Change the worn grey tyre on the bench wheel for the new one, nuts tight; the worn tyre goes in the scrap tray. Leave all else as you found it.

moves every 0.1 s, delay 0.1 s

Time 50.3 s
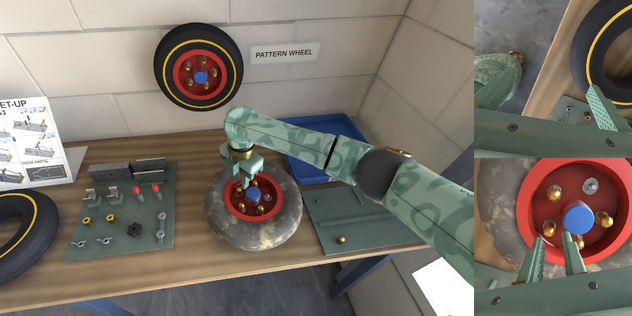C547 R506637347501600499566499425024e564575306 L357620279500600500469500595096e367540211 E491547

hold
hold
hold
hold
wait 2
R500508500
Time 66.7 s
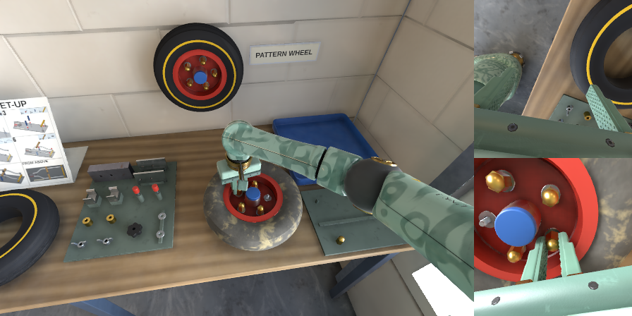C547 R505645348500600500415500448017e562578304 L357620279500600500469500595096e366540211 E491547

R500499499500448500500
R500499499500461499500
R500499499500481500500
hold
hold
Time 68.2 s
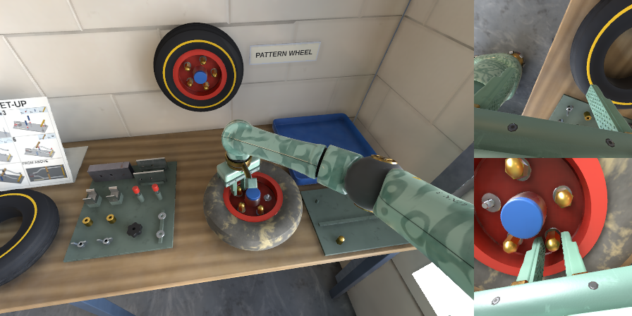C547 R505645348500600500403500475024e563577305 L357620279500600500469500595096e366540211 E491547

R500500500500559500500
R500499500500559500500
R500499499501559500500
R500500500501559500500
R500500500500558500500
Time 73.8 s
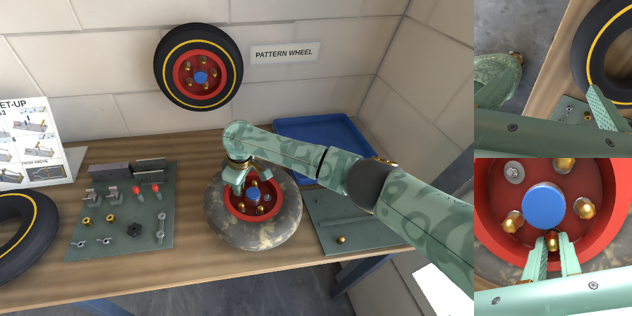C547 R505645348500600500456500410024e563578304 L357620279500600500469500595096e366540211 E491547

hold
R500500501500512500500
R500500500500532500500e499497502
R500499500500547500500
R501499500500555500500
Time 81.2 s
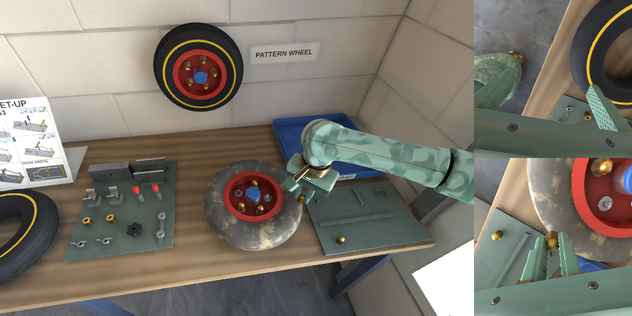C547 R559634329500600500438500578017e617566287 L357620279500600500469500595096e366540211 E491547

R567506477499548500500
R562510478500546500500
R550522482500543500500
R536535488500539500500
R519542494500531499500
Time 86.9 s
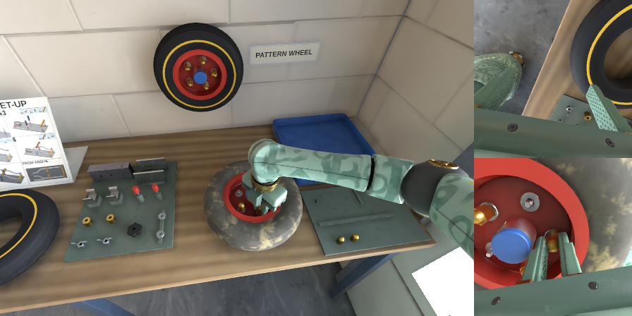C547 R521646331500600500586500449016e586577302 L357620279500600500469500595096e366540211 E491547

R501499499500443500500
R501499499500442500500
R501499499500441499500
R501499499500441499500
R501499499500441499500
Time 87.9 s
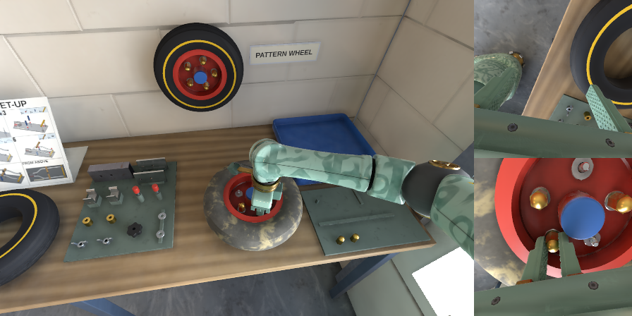C547 R521646331499600500500500600016e586577301 L357620279500600500469500595096e366540211 E491547

R501499500500441499500
R501499500501441499500
R501499500501441499500
R501499500500441499500
R501499500500441499500
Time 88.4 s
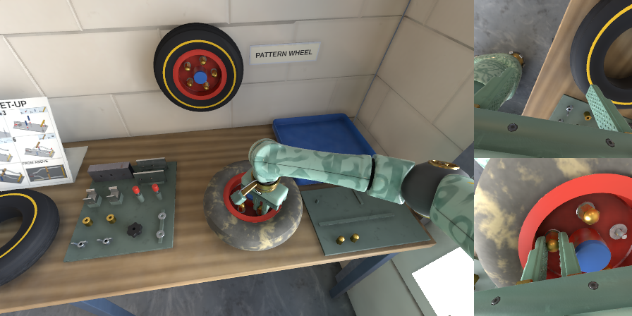C547 R521646331500600499410500543016e586577301 L357620279500600500469500595096e366540211 E491547

R501499500500441499500
R501499500501442499500
R501499500501442499500
R501499500500441499500
R501499500500443499500
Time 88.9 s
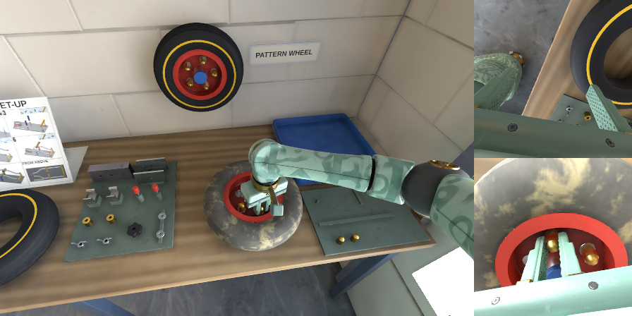C547 R521646331500600500422500437016e586577301 L357620279500600500469500595096e366540211 E491547

R501499500500454499500
R501499500500466499500
R500499500500481499500
hold
hold
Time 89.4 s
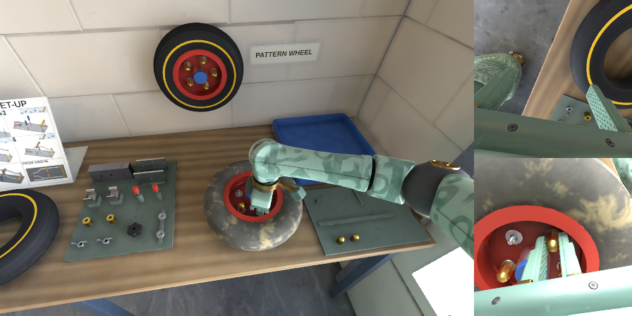C547 R521646331500600500475500403016e586577301 L357620279500600500469500595096e366540211 E491547

hold
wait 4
R500499500501500500510
R500499500501500500507
hold
hold
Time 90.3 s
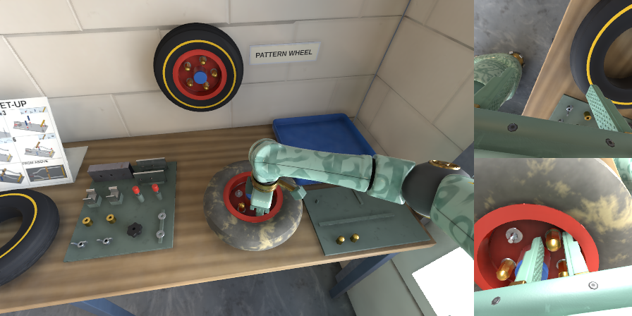C547 R521646331500600501475500403023e586577301 L357620279500600500469500595096e366540211 E491547

R500499500500511500500
R500499500500531500500
R500500500500547500500
R500500499500555500500
R500500499500558500500
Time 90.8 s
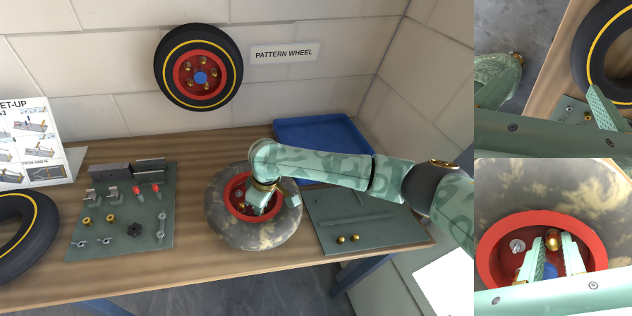C547 R521646331500600500423500437023e586577302 L357620279500600500469500595096e366540211 E491547

R501500500500559501500
R501499500500559501500
R500499500500559500500
R500500500500558500500
R500500499501558500500
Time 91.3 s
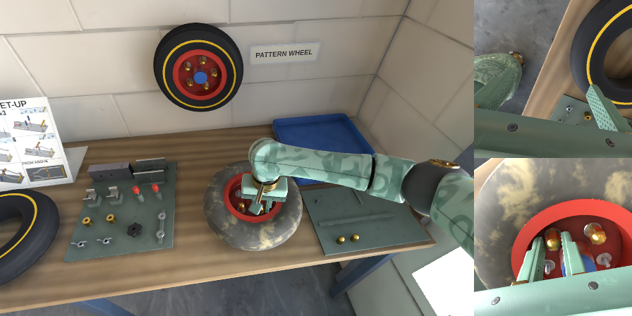C547 R521646332500600500405500532023e586576302 L357620279500600500469500595096e366540211 E491547

R500500499500559500500
R500499500500559500500
R500499500500558500500
R500500500500558500500
R501500500500559500500
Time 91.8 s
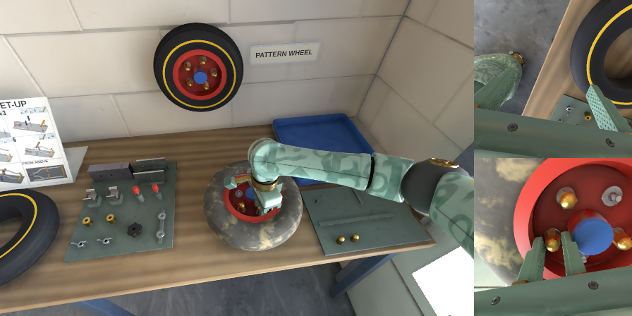C547 R521646331500600500487500599023e585576302 L357620279500600500469500595096e366540211 E491547

R501500500501559500500
R500500500501559501500
R500499499500559501500
R500499499500559501500
R500500500500558500500
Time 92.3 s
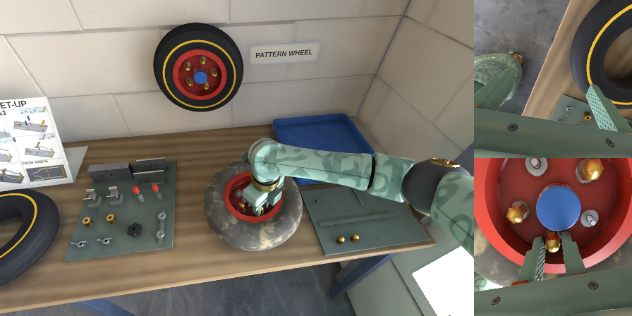C547 R521646331500600500584500554023e586576302 L357620279500600500469500595096e366540211 E491547

R500500500500558500500
R500499500500559500500
R500499500500556501500
R500500499501552501500
R501500499501539500500
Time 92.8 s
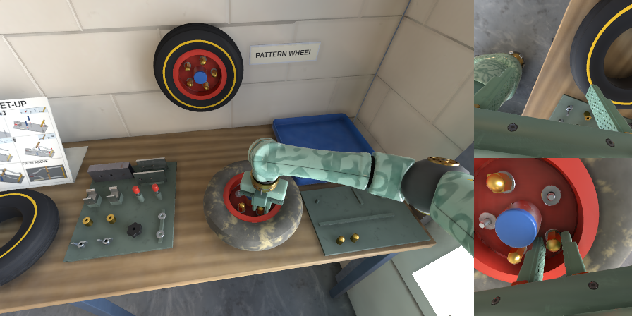C547 R521646332500600500587500451023e586576302 L357620279500600500469500595096e366540211 E491547

R501500500500518500500
R500499500500505500489
hold
hold
hold
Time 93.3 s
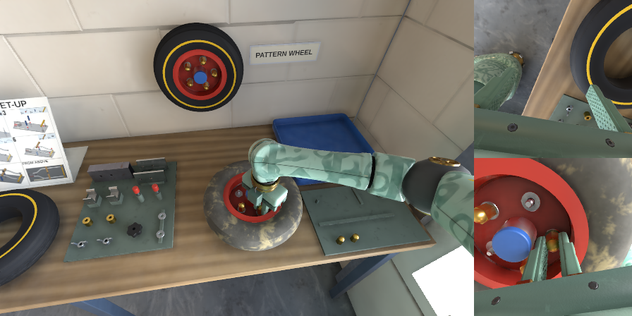C547 R521646331500600500571500430017e586576302 L357620279500600500469500595096e366540211 E491547

R500499500500488500495
R500499500500468500500
R500499500500453500500
R500499500499445500500
R500499500499442499500
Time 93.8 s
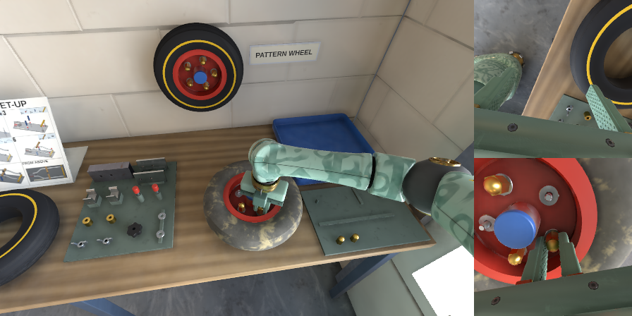C547 R521646331499600500599501487017e586576302 L357620279500600500469500595096e366540211 E491547

R500499500500442499500
R500499500500442500500
R500499500500441499500
R501499500500441499500
R501499500500441500500
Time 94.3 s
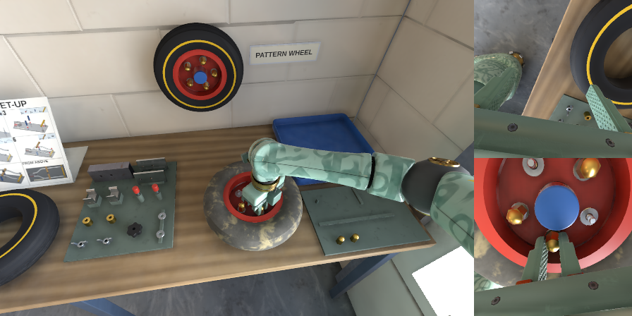C547 R521646331500600500556500583017e586576302 L357620279500600500469500595096e366540211 E491547

R501499500500441499500
R501499500500441499500
R501499500500441499500
R501499500500442499500
R501499500500442499500
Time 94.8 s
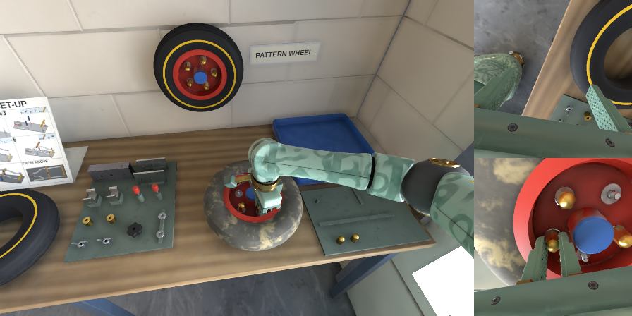C547 R521646331500600500450500586017e586576302 L357620279500600500469500595096e366540211 E491547

R501499500500441499500
R501499500500441499500
R501499501500441499500
R501499501500441499500
R500499501500441499500
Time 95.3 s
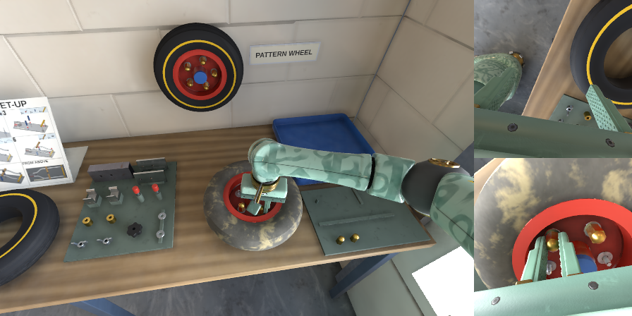C547 R521646331500600500400500492017e586576302 L357620279500600500469500595096e366540211 E491547

R500499501500442499500
R500499501500442500500
R500499501500443500500
R500499500500447500500
R500499500500461500500
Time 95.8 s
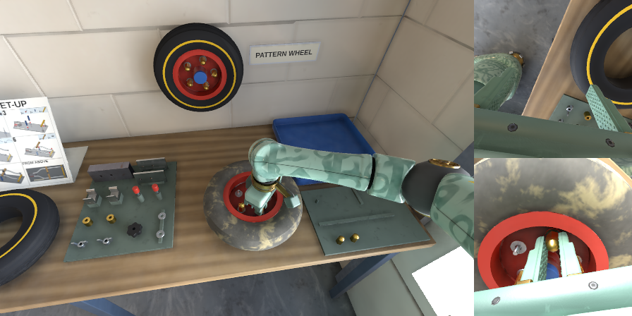C547 R521646331500600500460500408017e586576302 L357620279500600500469500595096e366540211 E491547

R500499500500482499500
R500499500500495499500
hold
hold
R500499500500501500510
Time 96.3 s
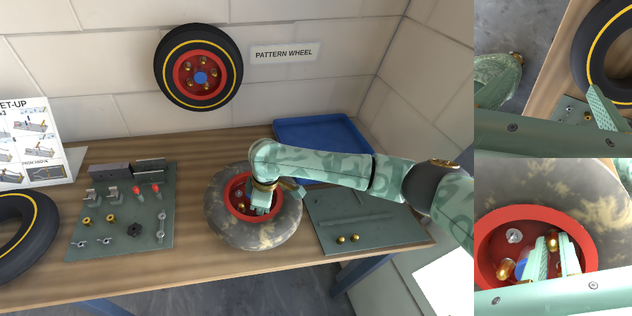C547 R521646331500600500476500403017e586576302 L357620279500600500469500595096e366540211 E491547

R500499500500501500507
R500500500500500500500
hold
R500500499500511500500
R500500499500531500500
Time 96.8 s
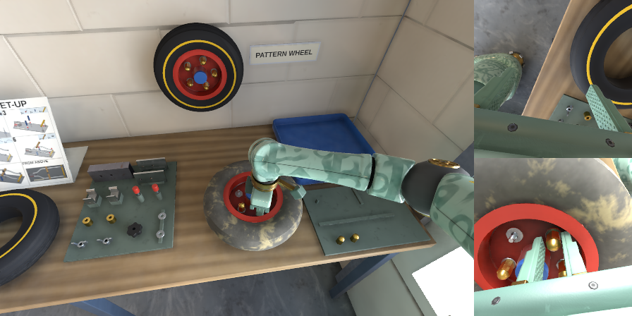C547 R521646331500600500462500407024e586576302 L357620279500600500469500595096e366540211 E491547

R500499500500547500500
R500499500500555500500
R500500500501558500500e500503498
R501500500501558500500
R501500499500559501500
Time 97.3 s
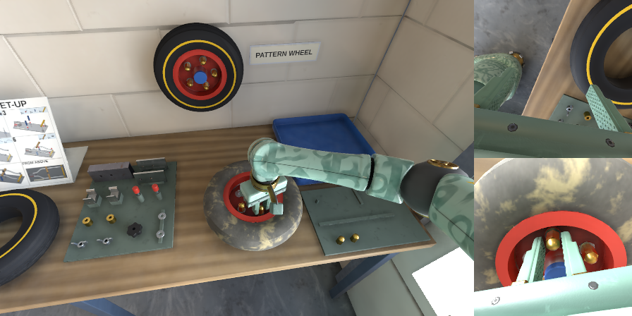C547 R521646331501600500403501476024e585577301 L357620279500600500469500595096e366540211 E491547

R500499500500559501500
R500500500500558500500
R500500500500559500500
R500499499500559500500
R500499500501558500500
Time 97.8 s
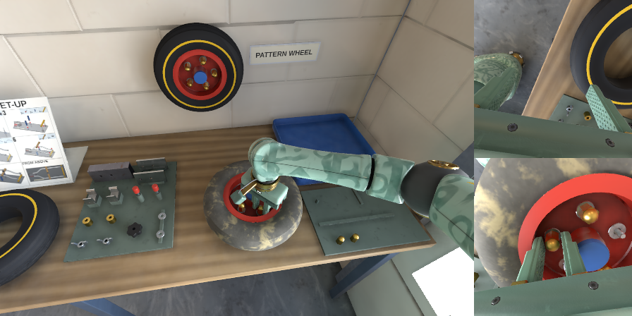C547 R521646331500600499437500577024e586577302 L357620279500600500469500595096e366540211 E491547

R500500500501558500500
R500500499500559500500
R500499499500559501500
R501499500500559501500
R501500500500559500500
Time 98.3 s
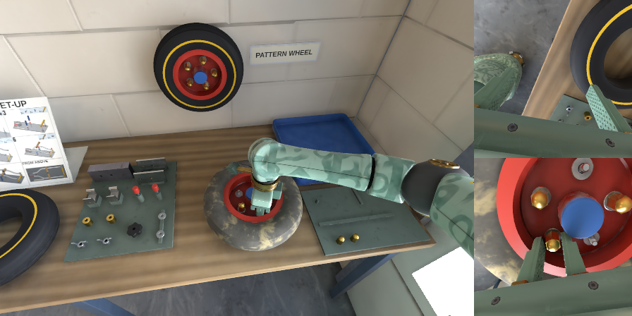C547 R521645331500600500552500585024e586576302 L357620279500600500469500595096e366540211 E491547

R500500500500559500500
R500500500500558500500
R500500500500558501500
R500499499501559501500
R500499499500559500500
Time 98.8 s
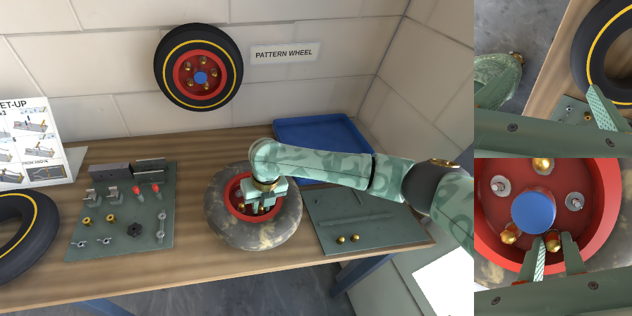C547 R521645331500600500600500491024e586576302 L357620279500600500469500595096e366540211 E491547

R500500500500556500500
R500500500500553500500
R500499500500539501500
R501499500500518501500
R501500500501505500489
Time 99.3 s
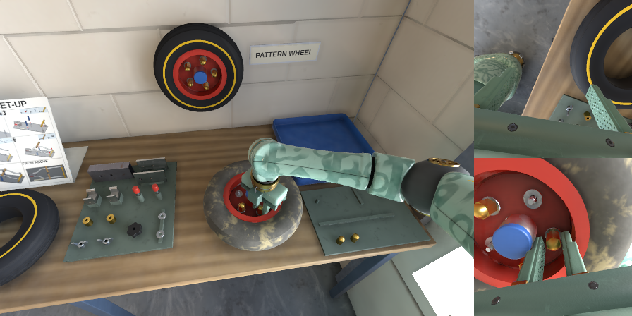C547 R521645331500600500572500430024e586576302 L357620279500600500469500595096e366540211 E491547

hold
R500500500
hold
R500500500500488500500
R500500500500468500495
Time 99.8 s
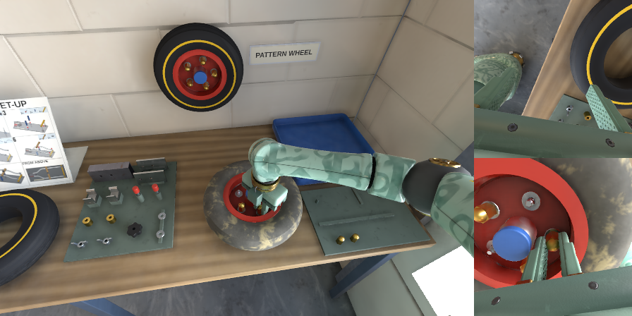C547 R521646331500600500580501441017e586576302 L357620279500600500469500595096e366540211 E491547

R500500500500453500500
R500500500500446499500
R500500500500443499500
R500500500499441499500
R500500500499441499500
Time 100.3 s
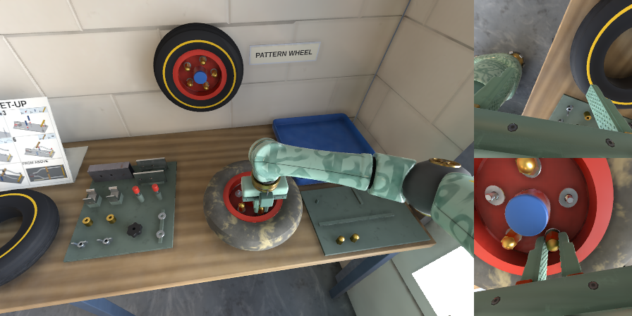C547 R521645331500600500591500541017e586576302 L357620279500600500469500595096e366540211 E491547

R500500500500441499500
R500500500500441500500
R500500500500442499500
R501500500500442499500
R501500500500441500500
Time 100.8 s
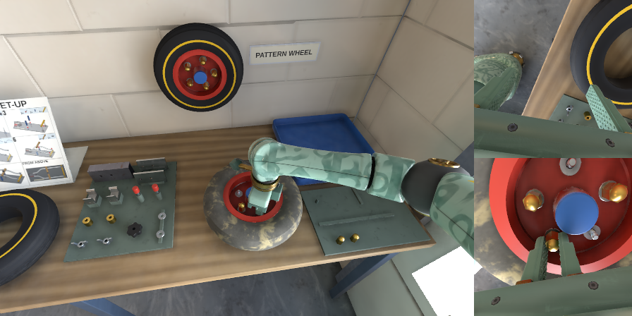C547 R521645331500600500503500600017e586576302 L357620279500600500469500595096e366540211 E491547

R501500500500441500500
R501500500500441499500
R500500500500441499500
R500500500500441499500
R500500500500442500500
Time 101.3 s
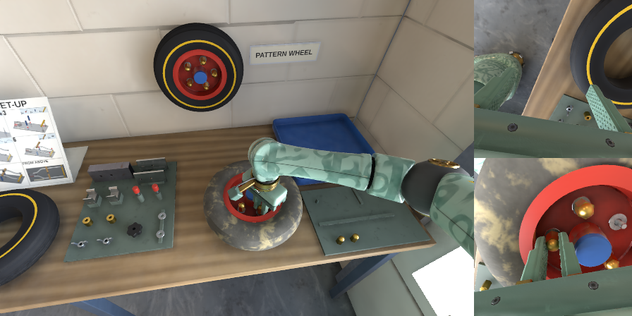C547 R521645331500600500411500546017e586576302 L357620279500600500469500595096e366540211 E491547

R501500500500442500500
R501500500500441499500
R500500500500441499500
R500500500500441499500
R500499500500441499500
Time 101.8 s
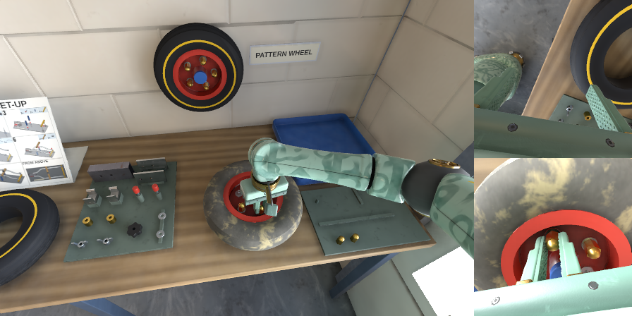C547 R521645331500600500414500449017e586576302 L357620279500600500469500595096e366540211 E491547

R500499500500444499500
R500499500500447500500
R500500500500461500500
R500500500500482500500
hold
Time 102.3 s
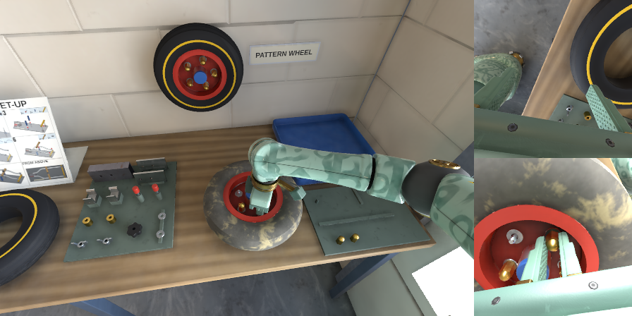C547 R521645331500600500475500403017e586577302 L357620279500600500469500595096e366540211 E491547

hold
R500500500500500500510
R500500500500500500507
hold
hold
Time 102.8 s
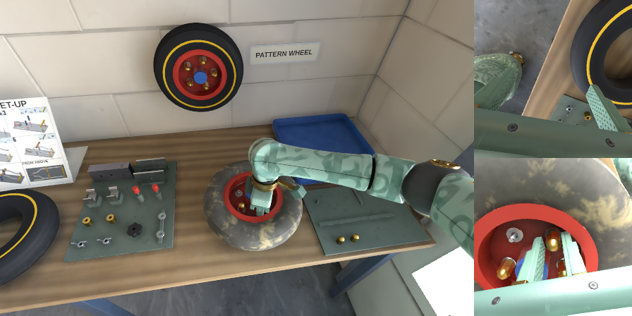C547 R521645331500600500475500403024e586577302 L357620279500600500469500595096e366540211 E491547

R500499500500504500500
R500499500500521500500
R500500500500540500500
R500500499500552500500
R500499499500557500500
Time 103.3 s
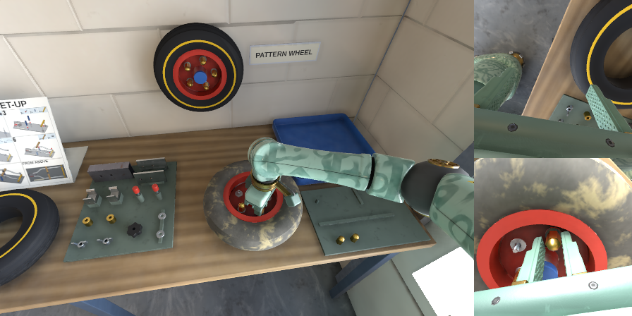C547 R521645331500600500430500429024e586576302 L357620279500600500469500595096e366540211 E491547

R501499500501558500500
R501500500501559500500
R500500500500558501500
R500500500500558501500
R500500499500559500500
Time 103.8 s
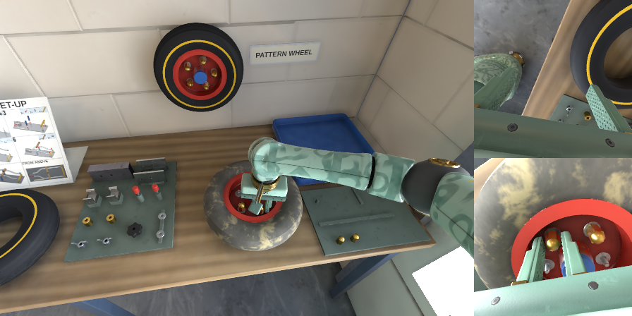C547 R521645332500600500405500532024e586576302 L357620279500600500469500595096e366540211 E491547

R500499499500559500500
R500499500500558500500
R501500500500558500500
R500500500501559500500
R500499500501559500500
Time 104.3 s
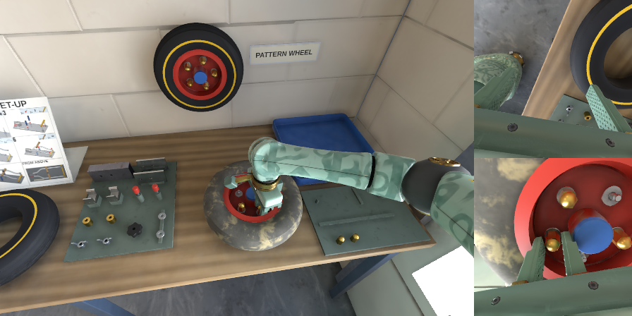C547 R521645331500600500487500599024e586576302 L357620279500600500469500595096e366540211 E491547

R500499499500559501500
R501500500500559501500e501503498
R500500500500558500500
R500500500500558500500
R500499500500559500500
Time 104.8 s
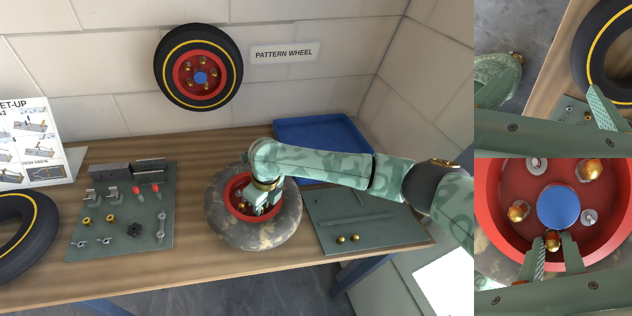C547 R521645332500600500589500545024e586576302 L357620279500600500469500595096e366540211 E491547

R500499499500559501500
R500500499501558501500
R501500500500558500500
R500500500500555500500
R500499500500548500500
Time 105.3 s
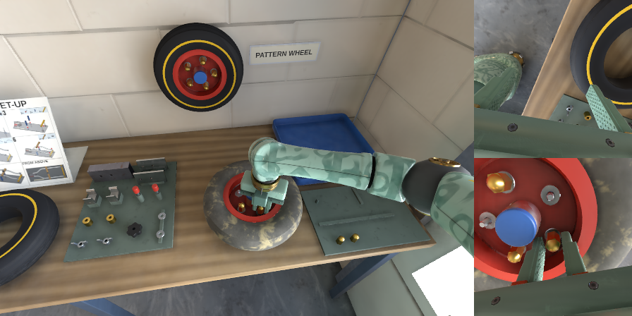C547 R521645332500600500587500451024e586576302 L357620279500600500469500595096e366540211 E491547

R500499499500529501500
R501500500501510500489
hold
hold
hold
R500500500500496500500
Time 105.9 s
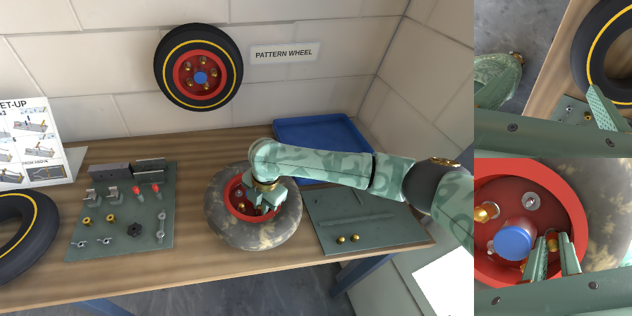C547 R521645331500600500571500430017e586576302 L357620279500600500469500595096e366540211 E491547

R500499500500479500495
R500499500500459500500
R500499500499448500500
R500499500499444500500
R500499500500442500500
